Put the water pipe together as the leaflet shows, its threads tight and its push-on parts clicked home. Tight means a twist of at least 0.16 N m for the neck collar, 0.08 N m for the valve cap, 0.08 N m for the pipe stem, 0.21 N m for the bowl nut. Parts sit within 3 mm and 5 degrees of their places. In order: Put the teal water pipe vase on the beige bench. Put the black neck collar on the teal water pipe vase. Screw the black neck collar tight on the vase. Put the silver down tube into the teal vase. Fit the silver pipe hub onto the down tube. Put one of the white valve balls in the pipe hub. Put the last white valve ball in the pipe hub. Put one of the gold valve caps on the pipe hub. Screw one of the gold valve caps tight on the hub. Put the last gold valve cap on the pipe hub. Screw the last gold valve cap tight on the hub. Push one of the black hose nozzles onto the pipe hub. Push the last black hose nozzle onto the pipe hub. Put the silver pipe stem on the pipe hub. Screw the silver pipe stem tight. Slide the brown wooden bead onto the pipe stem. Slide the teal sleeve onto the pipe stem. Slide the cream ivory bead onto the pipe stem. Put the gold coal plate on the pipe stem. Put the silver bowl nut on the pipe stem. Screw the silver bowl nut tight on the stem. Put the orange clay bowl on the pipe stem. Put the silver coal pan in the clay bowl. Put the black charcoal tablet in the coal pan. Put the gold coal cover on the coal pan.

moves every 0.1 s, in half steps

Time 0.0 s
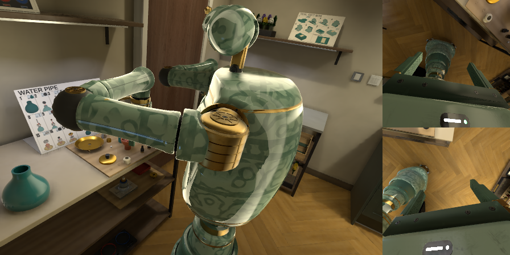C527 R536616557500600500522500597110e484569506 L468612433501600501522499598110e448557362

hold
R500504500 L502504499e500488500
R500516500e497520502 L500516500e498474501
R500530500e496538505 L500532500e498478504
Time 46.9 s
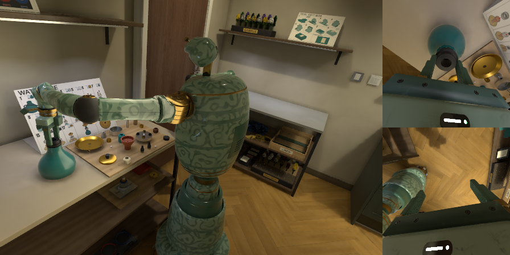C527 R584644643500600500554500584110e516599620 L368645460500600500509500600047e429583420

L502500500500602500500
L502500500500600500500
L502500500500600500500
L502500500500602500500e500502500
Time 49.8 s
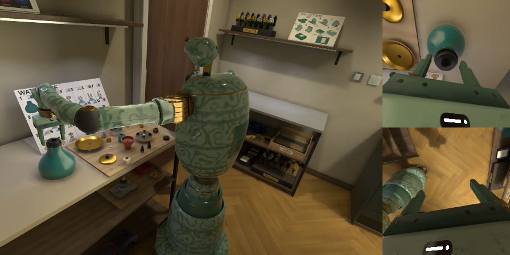C527 R584644643500600500554500584110e516599620 L368646460499600501438501422068e429592419

L500498500500404500500
L502500500500398500500
L501498498500398500500
L500498500500398500500
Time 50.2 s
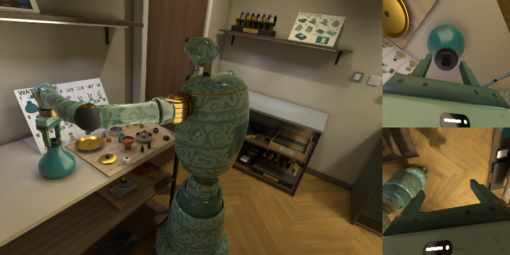C527 R584644643500600500554500584110e516599620 L368646460499600501508501400068e429590419

L500500500500396500500
L502498500500398500500
L502498500502398500500e500486500
L502498500502398500500
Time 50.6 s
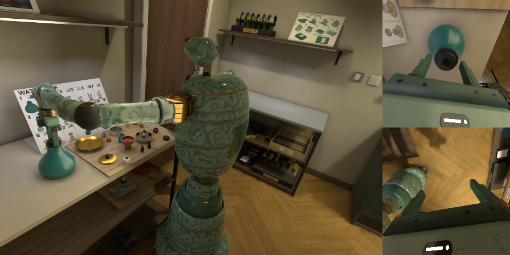C527 R584644643500600500554500584110e516599620 L368646460500600501577501436068e429588419

L500498500500398500500
L500500500500398500500
L500500500500398500500
L502498500500398500500
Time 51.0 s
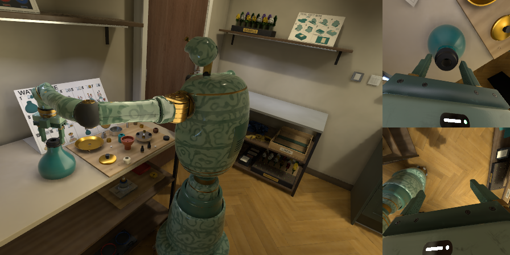C527 R584644643500600500554500584110e516599620 L368646460499600501600501509068e429587419

L502498500500398500500
L502498500502398500500e497484503
L502500500502398500500
L500498500500398500500
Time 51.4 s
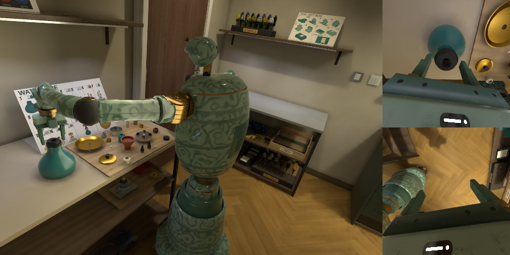C527 R584644643500600500554500584110e516599620 L368646460499600501565500576068e429585420

L502498500500396498500
L502498500500398500500
L500500498500398500500
L500500498500398500500
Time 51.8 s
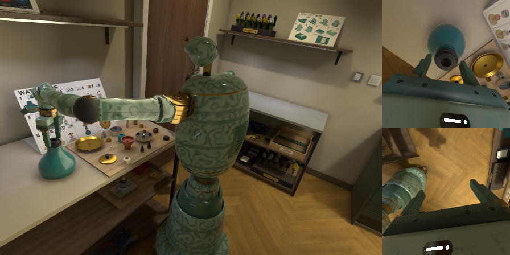C527 R584644643500600500554500584110e516599620 L368646460500600501491499600068e429583420

L500500500500428500500
L502498500500470500500
hold
L502498500500502500460
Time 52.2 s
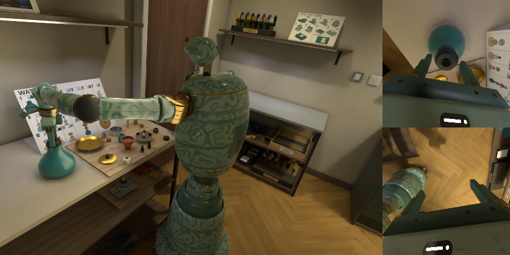C527 R584644643500600500554500584110e516599620 L368645460500600501459500591068e429583420

L500500500500502500460
L500500500500500500460
L500500498500500500490
L500500498500502500490
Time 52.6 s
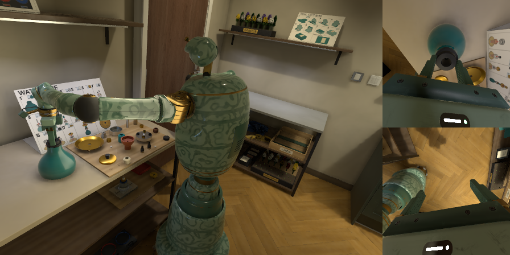C527 R584644643500600500554500584110e516599620 L368645460500600501460500592047e428583420

L500500498500512502490
L500500500500526502500
L500502500500554500500
L500502500502582500500e501504498
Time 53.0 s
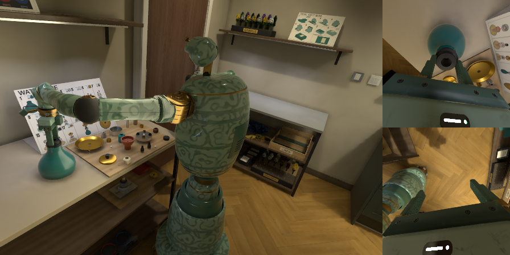C527 R584644643500600500554500584110e516599620 L368645460500600501490499600047e429584420

L500502500502596500500
L500504500500600500500
L500504500500600500500
L500504500500600500500
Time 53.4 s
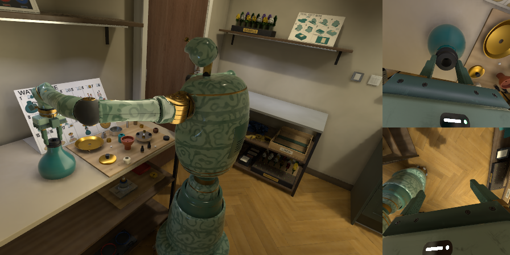C527 R584644643500600500554500584110e516599620 L368646460500600501561500579047e429585420

L500504500500600500500e503502497
L500504500500602500500
L500504500500600500500
L500504500500600500500
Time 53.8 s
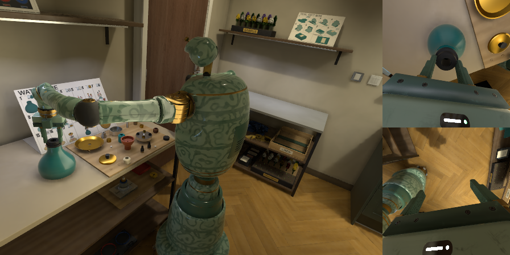C527 R584644643500600500554500584110e516599620 L368646460500600501599500515047e429586420

L500504500500602500500
L500504500500600500500
L500504500500600500500
L500504500500600500500
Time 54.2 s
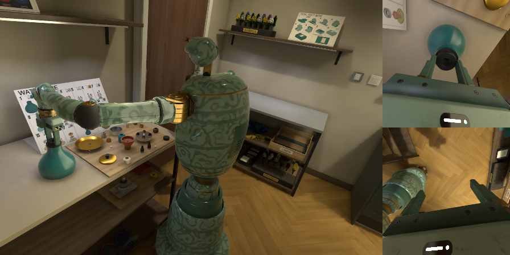C527 R584644643500600500554500584110e516599620 L368646460500600501582501442047e429589419

L500504500500600500500e500504500
L500504500500600500500
L500504500500586500500
L502504500500568500500
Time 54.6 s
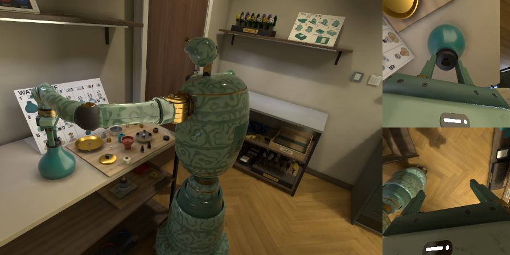C527 R584644643500600500554500584110e516599620 L368646460500600501527501404047e429590419

L502504500498550500500
L502504500498540500500
L502504500500530500500
L502504500500518500500
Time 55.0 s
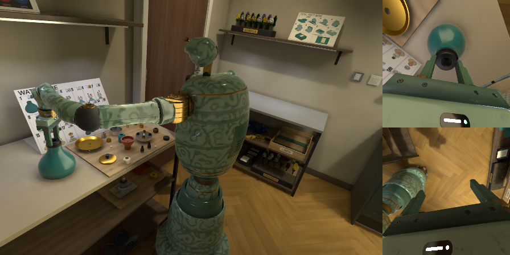C527 R584644643500600500554500584110e516599620 L368646460499600501502501400047e429591419

L502504500500512500500
L502504500500510498500
L502504500500510498500
L502504500500512500500
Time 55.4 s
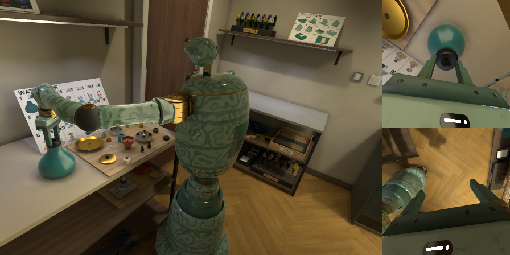C527 R584644643500600500554500584110e516599620 L368646460500600501496501400047e429591419

hold
L500500500500496500500
hold
hold
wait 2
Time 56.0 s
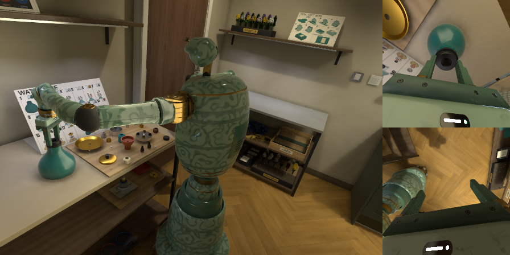C527 R584644643500600500554500584110e516599620 L368646460499600501495501400047e429591419

L500500500500508500500
L500500500500516500500
L500502500500522500500
L502502500500526500500
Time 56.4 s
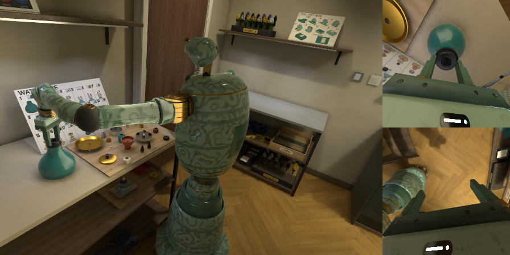C527 R584644643500600500554500584110e516599620 L368646460500600501487501401047e429591419

L502502500500528500500
L501502498500526500500
L500502500500516500500
L500502500500508500500
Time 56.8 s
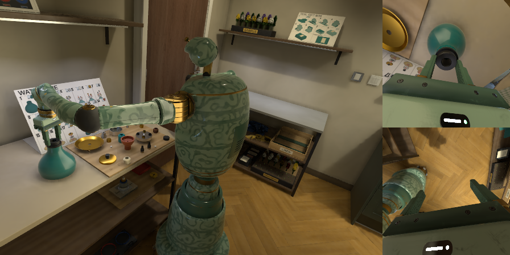C527 R584644643500600500554500584110e516599620 L368646460500600501473501404047e429592419

hold
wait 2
L500500500500504500521
hold
L500498500500504500500
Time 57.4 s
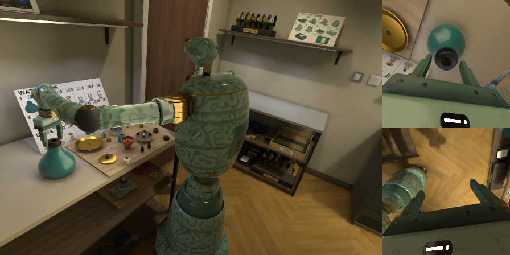C527 R584644643500600500554500584110e516599620 L368646460500600501472501404068e429592419

hold
hold
hold
L500480500
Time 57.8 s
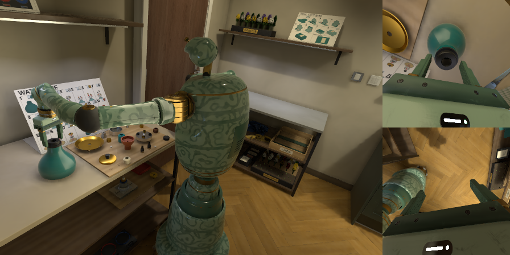C527 R584644643500600500554500584110e516599620 L368646460500600501471501404068e429592420

L502464501500498500500
L510462516500494498500
L518470537499488496500
L528482561499482494500
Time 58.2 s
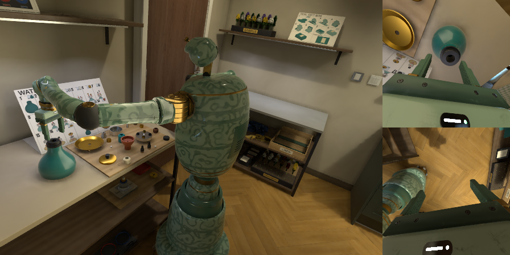C527 R584644643500600500554500584110e516599620 L370639464501600501475502403068e428589421

L537492581498476492466
L542496592498472490500
L543494594499472490500e481484548
L545494596499474490500
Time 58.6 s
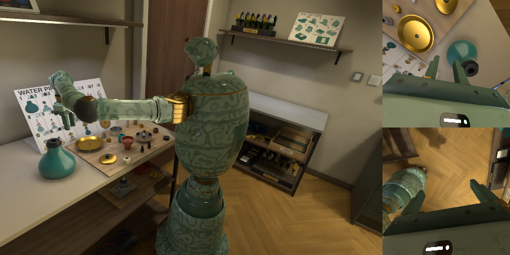C527 R584644643500600500554499584110e516599620 L378637484508600501495501400034e424587430

L545494596499474490500
L543496596502472491500
L543494596502472491500
L543494596502472491500
